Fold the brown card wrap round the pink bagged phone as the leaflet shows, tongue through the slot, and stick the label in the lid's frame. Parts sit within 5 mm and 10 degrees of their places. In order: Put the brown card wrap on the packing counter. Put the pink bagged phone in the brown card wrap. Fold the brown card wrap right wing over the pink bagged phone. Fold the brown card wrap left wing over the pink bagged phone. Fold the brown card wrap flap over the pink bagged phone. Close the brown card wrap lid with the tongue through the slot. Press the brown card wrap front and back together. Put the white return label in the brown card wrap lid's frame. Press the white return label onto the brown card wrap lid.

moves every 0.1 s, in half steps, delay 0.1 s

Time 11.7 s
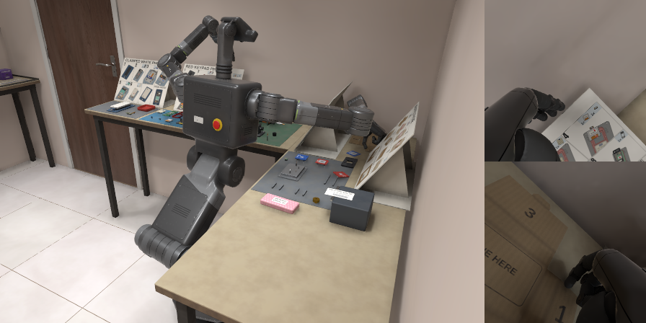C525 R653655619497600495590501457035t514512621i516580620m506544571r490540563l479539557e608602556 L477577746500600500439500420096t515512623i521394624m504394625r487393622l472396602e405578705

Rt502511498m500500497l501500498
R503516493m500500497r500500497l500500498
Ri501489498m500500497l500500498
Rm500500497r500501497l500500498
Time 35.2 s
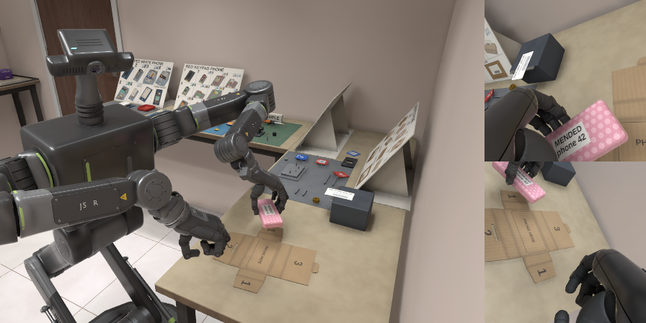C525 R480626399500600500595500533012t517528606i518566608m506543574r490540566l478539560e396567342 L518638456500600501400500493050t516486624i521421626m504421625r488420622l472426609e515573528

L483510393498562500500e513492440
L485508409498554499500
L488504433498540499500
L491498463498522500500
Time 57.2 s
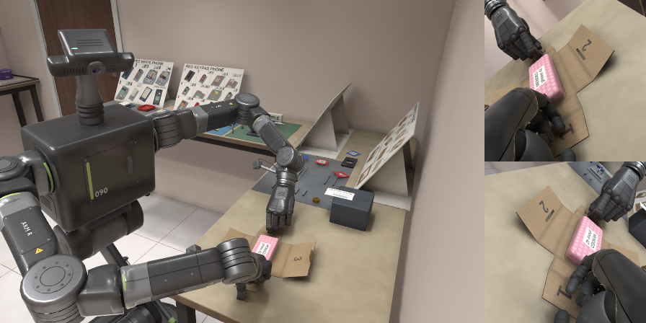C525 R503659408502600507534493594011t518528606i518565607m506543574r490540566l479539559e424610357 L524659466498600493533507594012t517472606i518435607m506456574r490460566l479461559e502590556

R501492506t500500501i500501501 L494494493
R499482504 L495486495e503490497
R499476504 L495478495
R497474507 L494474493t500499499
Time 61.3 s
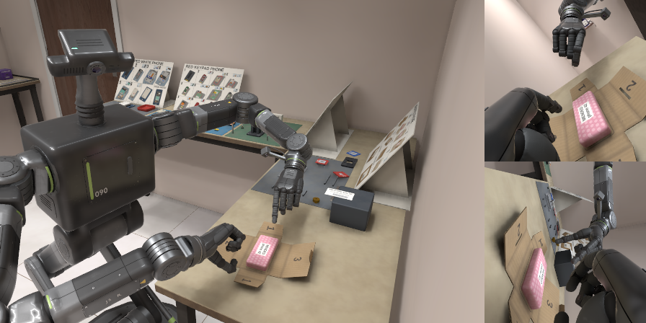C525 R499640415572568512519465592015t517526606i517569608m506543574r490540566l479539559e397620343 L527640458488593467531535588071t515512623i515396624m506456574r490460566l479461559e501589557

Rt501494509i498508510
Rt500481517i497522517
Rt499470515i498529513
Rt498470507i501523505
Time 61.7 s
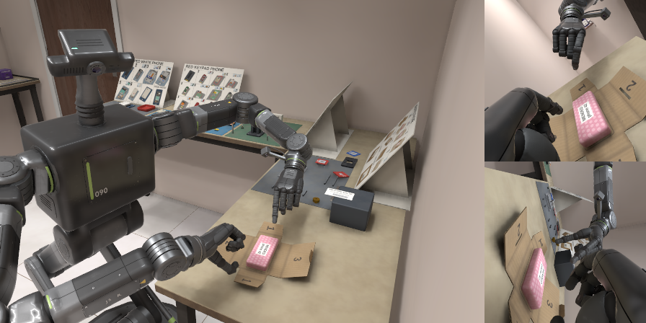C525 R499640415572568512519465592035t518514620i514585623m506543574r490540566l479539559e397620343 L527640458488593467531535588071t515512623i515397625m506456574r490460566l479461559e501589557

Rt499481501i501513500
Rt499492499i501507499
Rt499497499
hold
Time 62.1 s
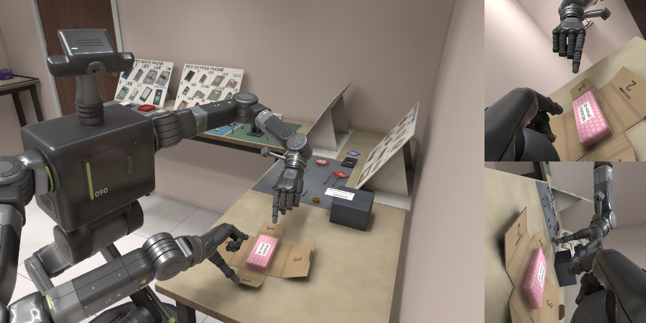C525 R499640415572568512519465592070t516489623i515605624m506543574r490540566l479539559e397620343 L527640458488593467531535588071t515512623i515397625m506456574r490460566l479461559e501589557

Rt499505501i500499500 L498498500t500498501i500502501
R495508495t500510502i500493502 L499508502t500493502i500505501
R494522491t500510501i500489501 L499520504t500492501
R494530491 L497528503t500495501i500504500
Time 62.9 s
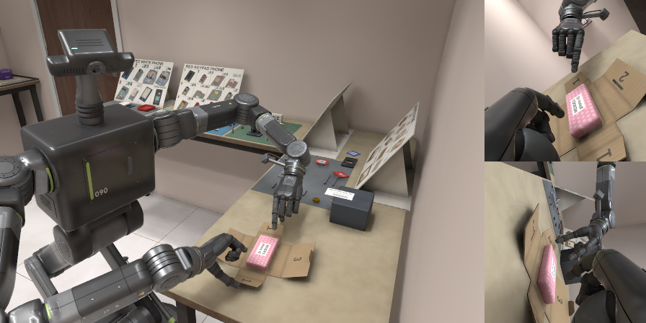C525 R499648413572568512519464592052t515501624i515593625m506543574r490540566l479539559e395624344 L527647458488593467531536588059t515504625i515404626m506456574r490460566l479461559e502591556

R502508508 L494508491t500498500i500503500m500500499r500500499l500500499
R502500510 L493500487t500500499i500499500m500500501r500500501l500500501
R501494512e513492501 L492492485
R502482516e516486498 L492482483t500501500
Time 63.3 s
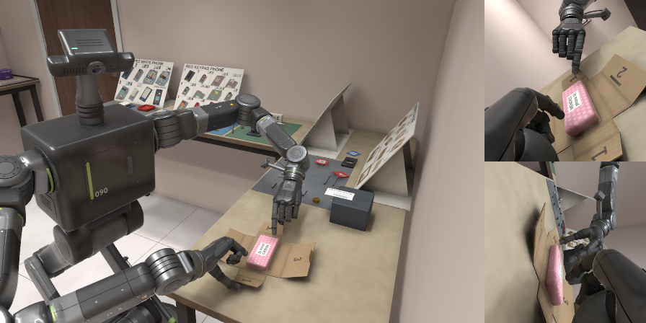C525 R499650415572568512519465592051t515502624i515592625m506543574r490540566l479539559e397624345 L526649457488594467531535588057t515502624i515405626m506456574r490460566l478461559e503591555

R504470518502498500500 L492470481498500500500
R505464521 L489464480
R505464523501498498500 L488462476496500501500t500498501
R507466529503498497500 L487466472497500503500t500497501e508488490
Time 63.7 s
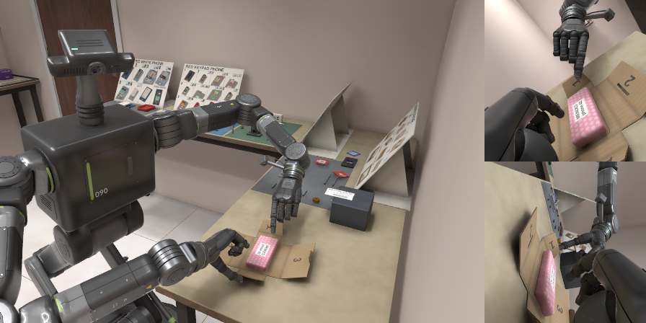C525 R501645419572568513518464591051t515501624i515592625m506543574r490540566l479539559e401622345 L525644453488593466531536588059t515504624i515404626m506456574r490460566l478461560e504590554

R507472531503496497500 L486470468497500503500t500497500e509488488
R510478535500500500500t499501500 L485476462500500500500e514482482
R513482540495506503500 L482484457507500496500e518480473
R517486545489510507500 L481490455513500493500e522482464
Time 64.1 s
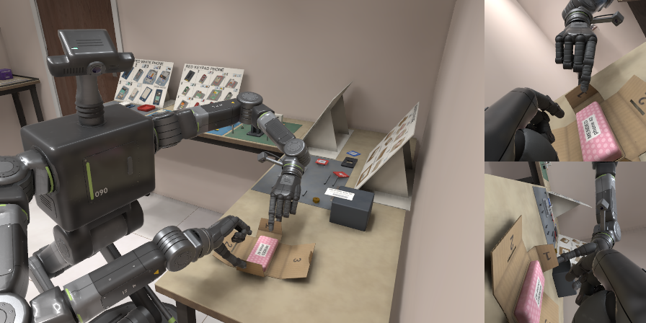C525 R503640426572568514517463591052t515501624i515592625m506543574r490540566l479539559e407621348 L522639446487593465531537588057t515502624i515404626m506456574r490460566l478461560e507586550

R519494545487512507500 L481498453517500494500e526486455
R518506541487512507500 L482508457519500494500
R514512532487512507500t500502500 L484514465519500494500
R509514522491510504500 L487518472517500492500
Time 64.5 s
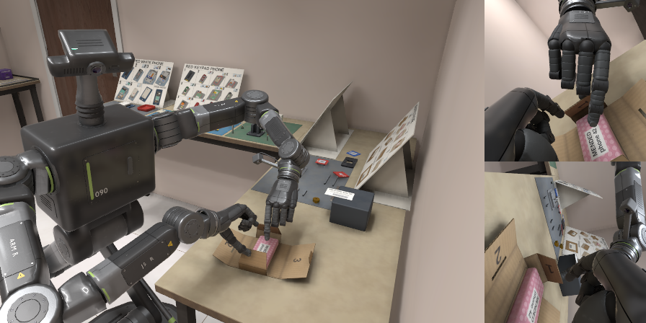C525 R507640434569572502526472592051t514501624i515592625m506543574r490540566l479539559e416623355 L520640438491597477532525591057t515502624i515404626m506456574r490460566l478461560e512583541

R504516518t501501501 L489522478515500492500
R501518512 L492524483513500495500t501500501
R499520506 L493524489513500495500
R499516502 L497522495513500495500t501500500
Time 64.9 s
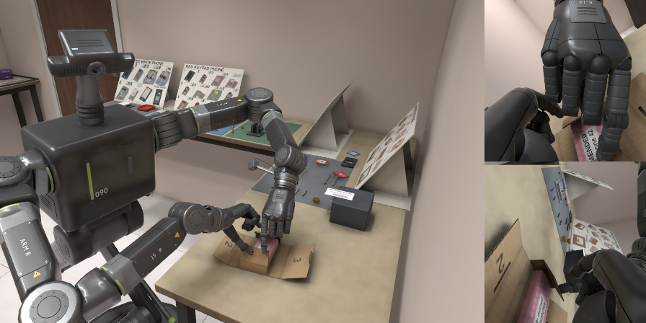C525 R508644437568573498530475592050t514503625i515592625m506543574r490540566l479539559e418626358 L518644434495599487533514593057t515502625i515404626m506456574r490460566l478461560e514580533

R498512500t502499500 L496518499513500495500
R498504499 L498510500513500495500t500502499
L498506500511500495500
Rt503498499
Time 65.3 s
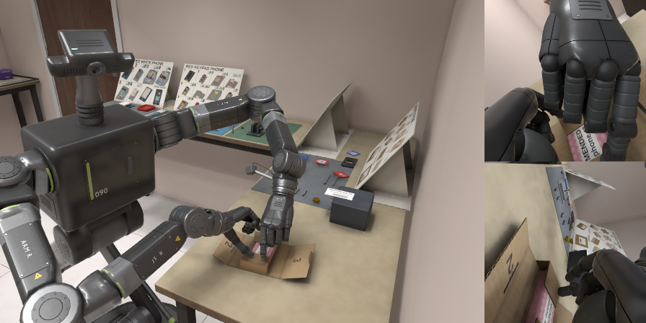C525 R508645437568573498530476592049t514504625i515592625m506543574r490540566l479539559e418627359 L518648434498600497534503594056t515501624i515404626m506456574r490460566l478461560e516577529

R498498499t503497499 Lt500502500
R490492502498502500500 L499500502500500500500
R479482507497504503500t503496499
R457486518491506504500t503497500
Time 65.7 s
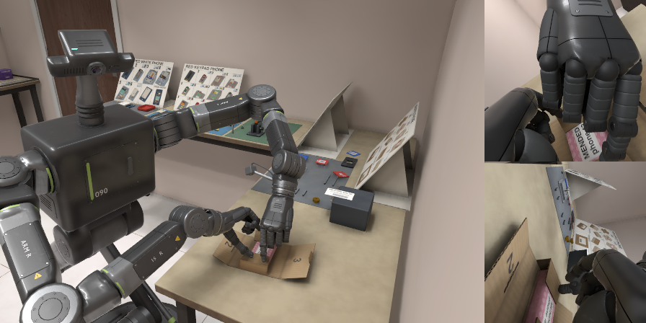C525 R507645437568574496530477592051t515502624i515592625m506543574r490540566l479539559e418627359 L518648434499600499533501594059t516504624i515404626m506456574r490460566l478461560e516577529

R438498527487508507500t500500501
R414510538483510508500t499501500 Lt499499500
R403514543479512509500t498502500
R409512540479512509500
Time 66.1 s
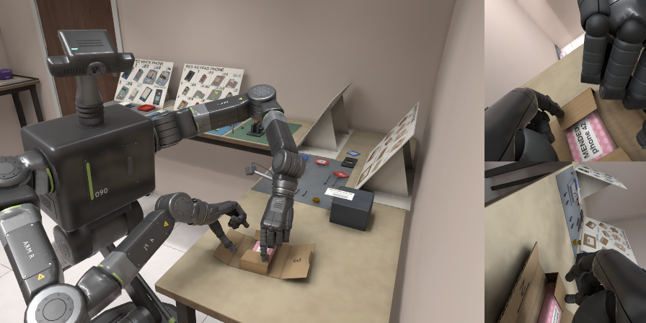C525 R494645443564576486537487592051t516501624i515592625m506543574r490540566l479539559e419631362 L518648434499600499533501594059t516504624i515404626m506456574r490460566l478461560e516577529

R427508531483510508500 Lt499498500
R457504516491506506500
R481502506
R494498501
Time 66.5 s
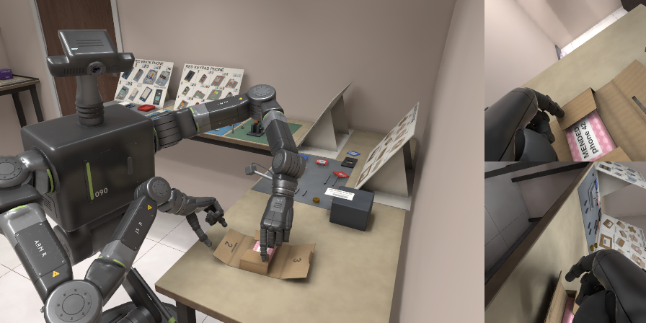C525 R481647448559577475542497591051t515502624i515592625m506543574r490540566l479539559e422632366 L518648434499600499533501594058t515503624i515404626m506456574r490460566l478461560e516577529

hold
hold
Li500500499
L496500499t499501501i500498500
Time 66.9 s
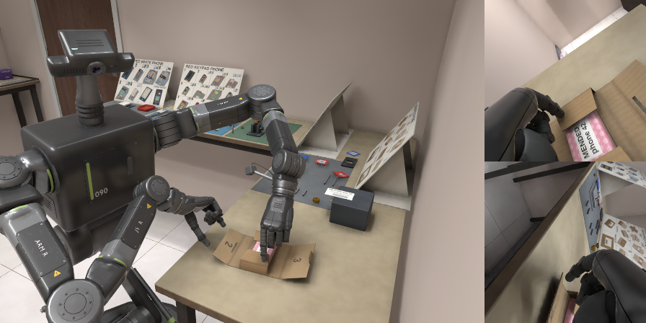C525 R481647448558577475542497591051t515502624i515592625m506543574r490540566l479539559e422632366 L518648434499600499533501594058t515503624i515404626m506456574r490460566l478461560e516577529

L495500497
L495500497t499501500
L495500497i500499500
Lt500499500i500503500m500500499r500500499l501500499
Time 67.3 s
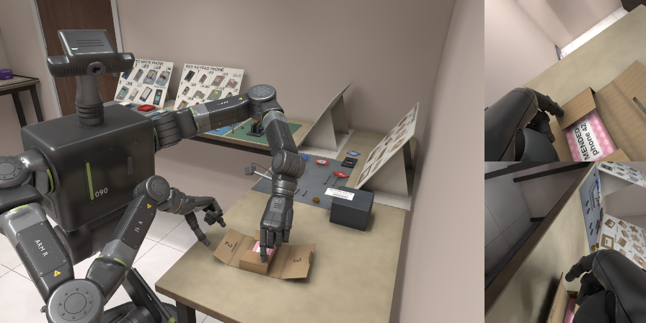C525 R481647448558577475542498591051t515502624i515592625m506543574r490540566l479539559e422632366 L518648434499600499533501594060t515504625i515402626m506456574r490460566l478461560e516577528

Lm500500498r500500498l501500498
Lt500498501m500500497r500500497
Ll500499498
Lt500498500
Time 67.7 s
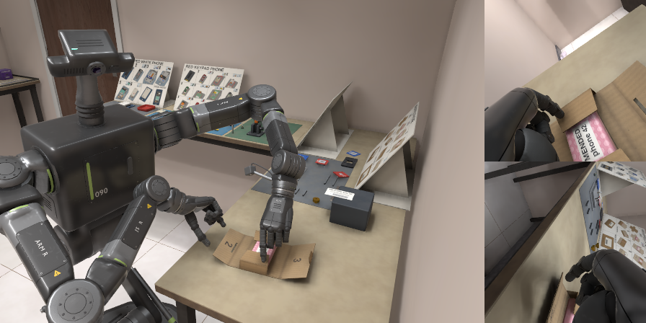C525 R481647448558577475542498591051t515502624i515592625m506543574r490540566l479539559e422632366 L518648433499600499533501594059t515504625i515405625m506456572r490460564l479461558e516577528

Li500499500
hold
Lm500500501r500500501l500500501
hold
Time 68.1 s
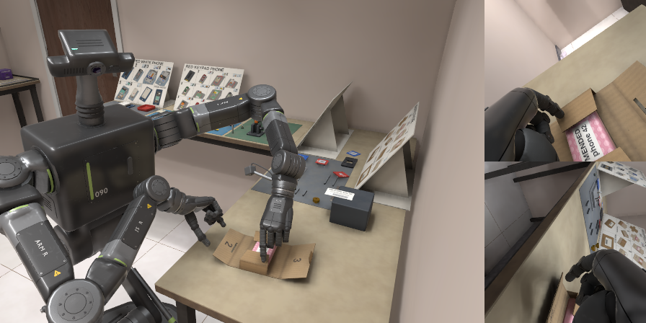C525 R481647448558577475542498591051t515502624i515592625m506543574r490540566l479539559e422632366 L518648434499600499533502594058t515503625i515404625m506456571r490460563l479460557e516577528

Lt500501500
Li500499500
L498502499t500502500i500498500m500500501r500500501l500501501
Lt500502500i500497500m500500502r500500502
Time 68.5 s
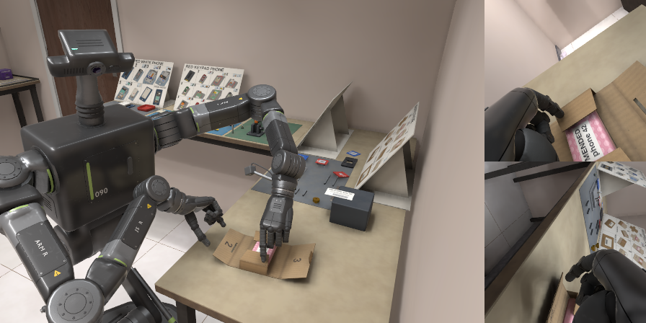C525 R481647448558577475542498591051t515502624i515592625m506543574r490540566l479539559e422632366 L518648433499600499533502594059t515504625i515404625m506456572r490460564l479460558e516577528

Lm500500502l500500501
Li500498500
hold
hold
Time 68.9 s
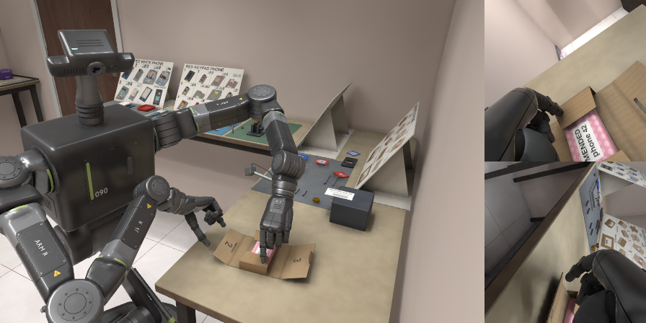C525 R481647448558577475542498591051t515502624i515592625m506543574r490540566l479539559e422632366 L518648433499600499533501594063t515506625i515400625m506456574r490460566l478461559e516577528

Lt500501500i501499500
Lt500496501i501504501r500500499
Lt500491502i500509502m500500497r500500497l501500498
Lt500488502i500512502
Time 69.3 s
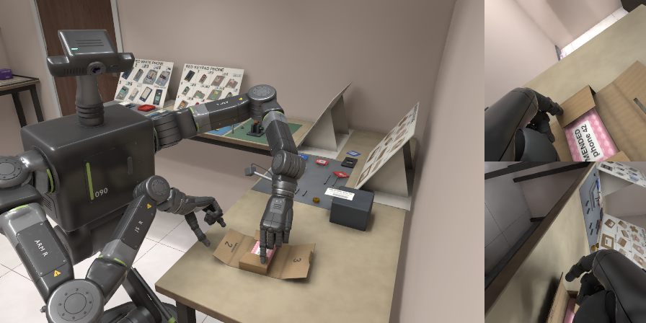C525 R481647448558577475542498591051t515502624i515592625m506543574r490540566l479539559e422632366 L518648433499600499533501594062t515506625i515402626m506456574r490460566l478461559e516577528

Lm500500497r500500497l501500497
Lt500492501m500500497r500500497
Lm500500497l500500498
Lt500496500i500501500m500500497r500500498l500500498
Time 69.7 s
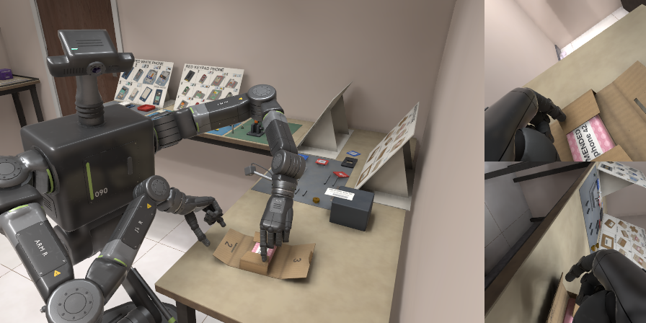C525 R481647448558577475542498591051t515502624i515592625m506543574r490540566l479539559e422632366 L518648433499600499533501594051t515499626i515410627m506456570r490460562l479460556e516576528

Lt500498500i500499500m500500499l500500499
Lt500503499i500494499m500500503r500500502l500500502
Lt500508499i500490498m500500506r500500504l500500502
Lt500509499i500490498
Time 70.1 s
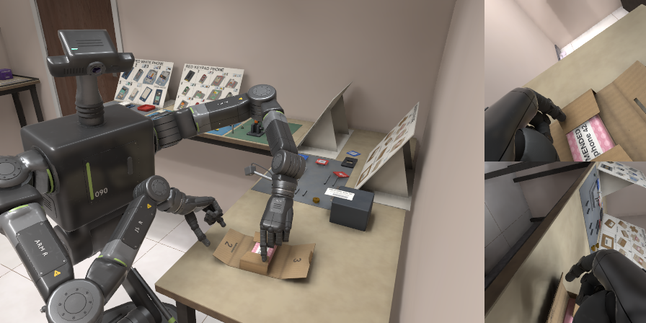C525 R481647448558577475542498591051t515502624i515592625m506543574r490540566l479539559e422632366 L518648433499600499533501594053t515500626i515407627m506456570r491460562l479460556e516577528

Lt500508498i500492498m500500503r499499503l500500502
Li500495499r499500502
L496498501l500500502
Lr500500501
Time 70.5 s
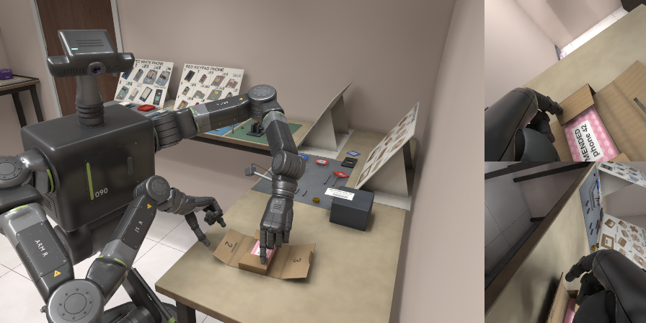C525 R481647448558577475542498591051t515502624i515592625m506543574r490540566l479539559e422632366 L518648433499600499534501594067t515509624i515397624m506457574r490460565l478460558e516577528

Lt500497501i500501500
Lt500495502i500503501m500500498r500499499l501500499
Lr500500498
Lm500500497r500500497
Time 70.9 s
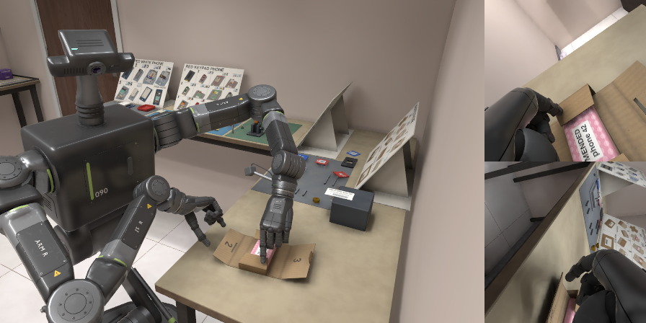C525 R481647448558577475542498591051t515502624i515592625m506543574r490540566l479539559e422632366 L518648433499600499533502594064t515507625i515401626m506456573r490460565l479460558e516577528

Ll500500499
Ll500500499
hold
Lt500498500
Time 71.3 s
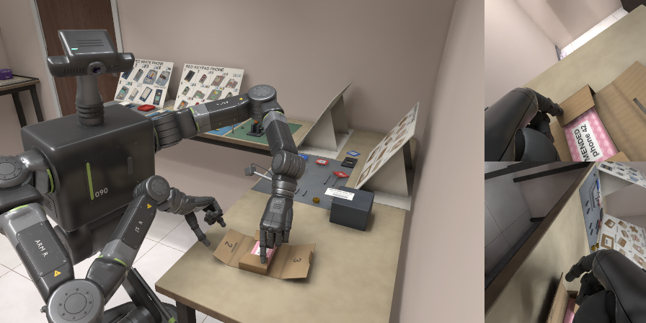C525 R481647448558577475542498591051t515502624i515592625m506543574r490540566l479539559e422632366 L518648433499600499533502594062t515505625i515400626m506456571r490460563l479460557e516577528

hold
hold
hold
Lr500499499
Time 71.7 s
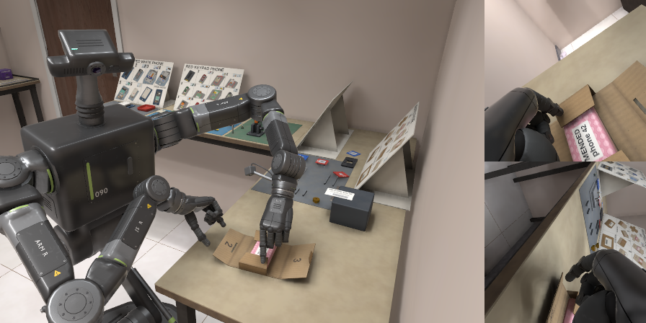C525 R481647448558577475542498591051t515502624i515592625m506543574r490540566l479539559e422632366 L518648433499600499533501594061t515504625i515400626m506456571r490459562l479460557e516577528

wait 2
Lt500498500
L498500500
L499500502
hold
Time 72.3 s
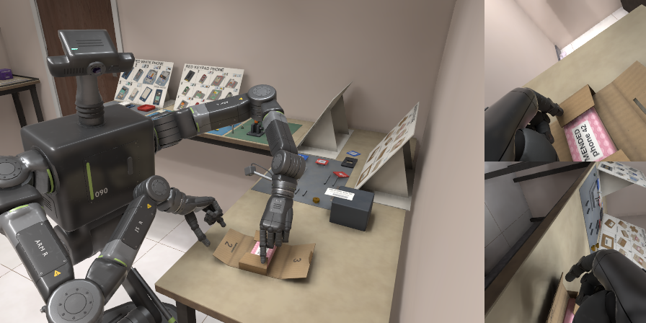C525 R481647448558577475542498591051t515502624i515592625m506543574r490540566l479539559e422632366 L518648434499600499533501594060t515504625i515400626m506456571r490459562l479460557e516577528

Li500501500
hold
Lt500498500
Lt500497500i500502500
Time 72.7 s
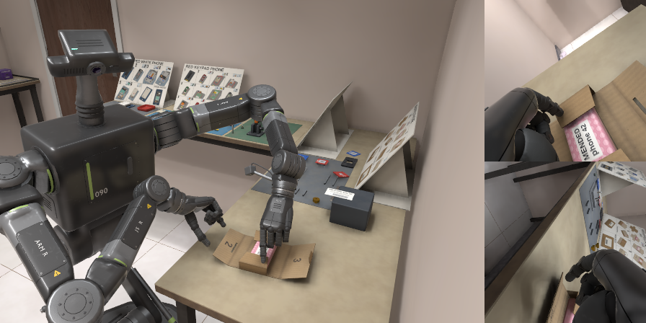C525 R481647448558577475542498591051t515502624i515592625m506543574r490540566l479539559e422632366 L518648434499600499533501594060t515503625i515401625m506456571r490459562l479460557e516577528

L498500500i500502501
Li500502501
Li500502501
hold
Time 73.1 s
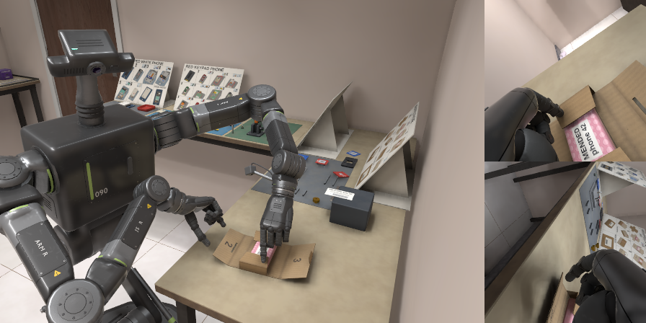C525 R481647448558577475542498591051t515502624i515592625m506543574r490540566l479539559e422632366 L518648434499600499533501594057t515502624i515402626m506456571r490459562l479460557e516577528

hold
hold
hold
R498514500498502499500 L498502500
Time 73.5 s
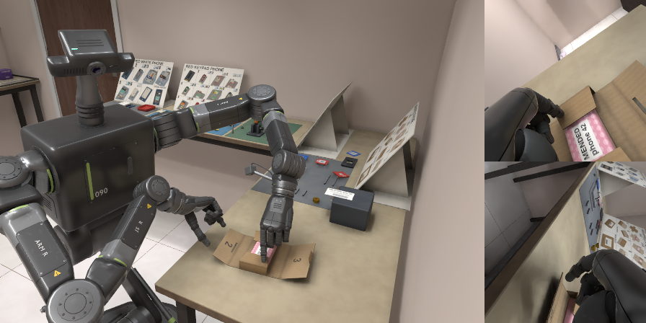C525 R481647448558577475542498591051t515502624i515592625m506543574r490540566l479539559e422632366 L518648434499600499533501594057t515502624i515403626m506456571r490459562l479460557e516577528

R500530500496504499500 L498504500
R504534499
R509526496500504500500 L498506500
R517516492500504500500
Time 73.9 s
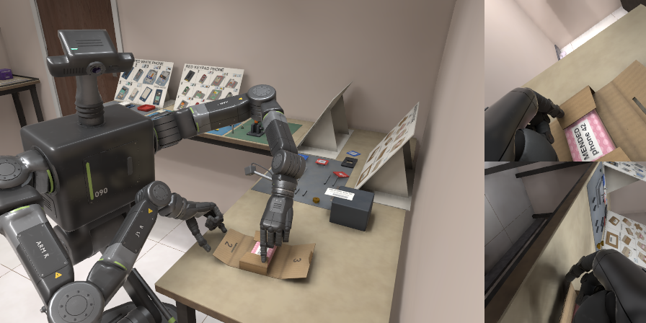C525 R482653447558576472545499590051t515502624i515592625m506543574r490540566l479539559e421635368 L518648434499600499533501594057t515502624i515403626m506456571r490459562l479460557e516577528

R521504491502506500500
R521490491511508495500 L498506500
R517482492522512489500i499500500
R514478491525512486500e471520490
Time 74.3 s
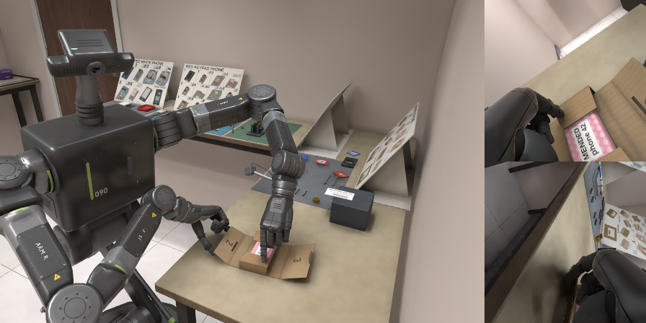C525 R486653446559577474549491586051t515502624i516592625m506543574r490540566l479539559e419637367 L518648434499600499533501594057t515502624i515403626m506456571r490459562l479460557e516577528

R518478488524512486500
R524478486522510487500
R529480485524508486500
R533484484522508487500
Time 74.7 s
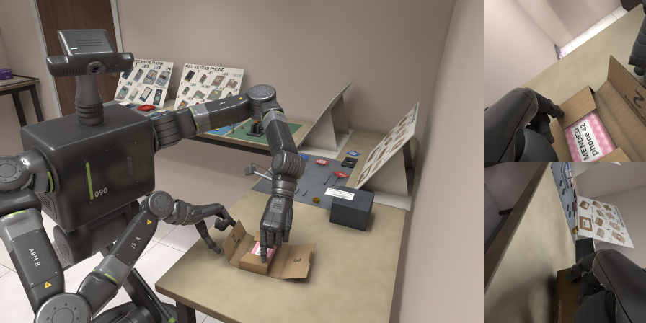C525 R491648444564575483553473580051t515502624i516592625m506543574r490540566l479539559e414641366 L518648434499600499533501594057t515502624i515403626m506456571r490459562l479460557e516577528

R535490482520510487500
R537496483516508488500
R537500483512506491500
R536500486504506499500i499499500
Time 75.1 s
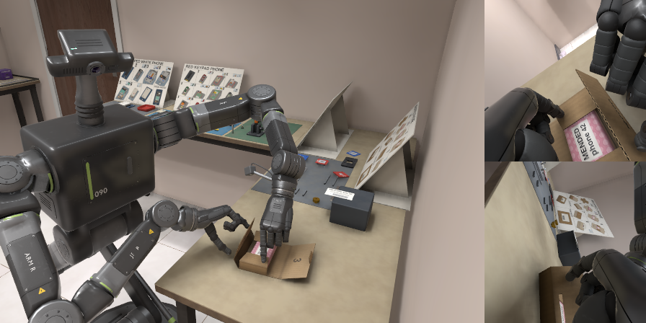C525 R499647441569571488555460574051t515502624i515593625m506543574r490540566l479539559e410644367 L518648434499600499533501594057t515502624i515403626m506456571r490459562l479460557e516577528

R530500489494506508500
R525500492485504514500
R519502495479502517500
R514504497481500515500
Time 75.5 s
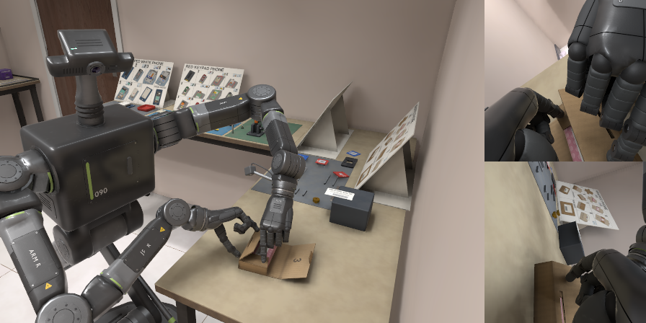C525 R504648440563575480559470575051t515502624i515592625m506543574r490540566l479539559e418639368 L518648434500600499533501594057t515502624i515403626m506456571r490459562l479460557e516577528

R510504498484500512500
R503506497486500511500
R502506500486500511500i500500501
R500508500488502511500
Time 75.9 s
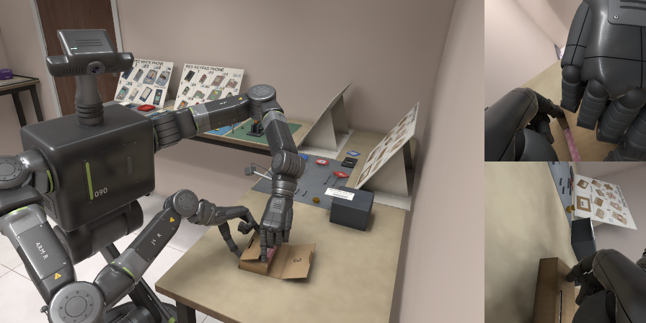C525 R505649439557577473561482578051t516501624i514592625m506543574r490540566l479539559e423634369 L518648434499600499533501594057t514502624i514403626m506456571r490459562l479460557e516577528

R498506500490506509500 L498504500
R498504500t498500500i501500500 L498496500
Rt499501500i501502500 L502486500
Rt500503500i502500500m500500499r500500499l500500499 L526480488501498504500t501498501
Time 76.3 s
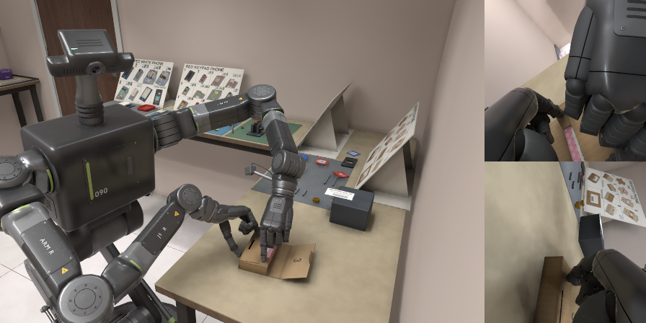C525 R505649439554578468563487577051t515502624i513592626m506543574r490540566l479539559e425633371 L518647434499600499534501594056t515501625i515403626m506456571r490459562l479460557e516577528

Rm500500498r500501498 L554478477504496509500
Rm500500497l500500498 L581484467507494513500t500499500m500500499
Ri501498500r500500498 L596490461508494515500t500502499i501496499m500500504r500501504l500501503
L604496459509494514500t500503499i501499499m500500504e517516406
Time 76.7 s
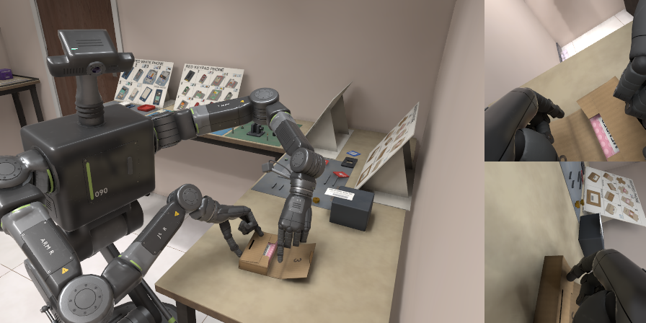C525 R505649439554578468563488576050t515503624i514594625m506543571r490541564l479539557e425633371 L533644428491600503530500595055t515500625i515403626m506457571r490459563l479461557e519579518

L600500462509494514500i500500499
Rt500500501 L581510469507494513500i500500499
Rr500500501 L553522480504494509500e505542431
Rm500500501l500500501 L527518492503496503500i500496498e502534465
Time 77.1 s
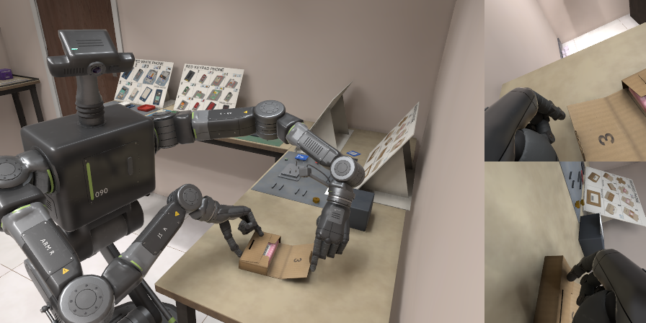C525 R505649439554578468563488576050t515503625i513594625m506543571r490540563l479539557e425633371 L549647422481598508527498596056t515502624i515407627m506457574r490460566l478461560e521585500

Rt500501500 Lt500498500i500493498e502518489
Rt500502500i502497501 L500498500t500497501i500494499m500500498r500500498l501499499
Rm500501499r500500499l501500499 Lt500501500i500496498m500500499r500499500l501500500
Lm500500501r500500501
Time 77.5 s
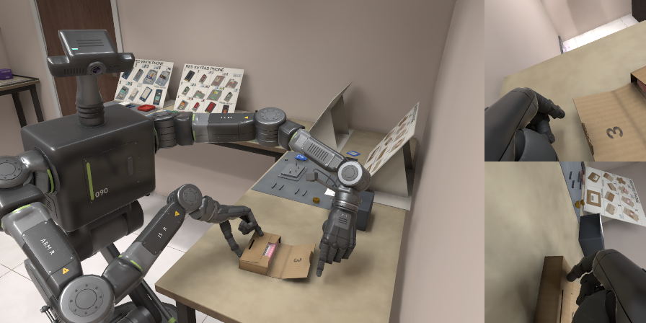C525 R505649439554578468563488576050t516504625i513593625m506543572r490540564l479539558e425633371 L551648422481598508526497596056t515501625i515403626m506456573r490460565l479461559e521587499

L498498499500500500500t500501500i500500499m500500501r500500501
L498500500t500497500i500501500m500500499r500500499l500500499
L497512503t500501500m500499500r500500499l500499500
L497514503t500501500m500500501r499500500
